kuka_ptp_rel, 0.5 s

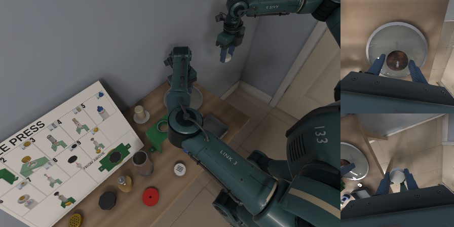R joints 110 39 -103 86 -74 91 -129, 511 -208 917, -1 0 -100, -10 -99 0, 37. L joints 93 3 -96 53 96 -86 32, 570 7 819, 0 -1 -100, -30 -95 1, 64. Torso joints 256. Base. Camera 200 394 1446, 44 -36 -82, -71 -70 -8

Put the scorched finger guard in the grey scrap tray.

R: GRIP(0.5)
L: PTP_REL {A1 0.15, A2 0.02, A3 0.10, A4 0.02, A5 0.02, A6 -0.17, A7 0.01}
L: GRIP(40.9)
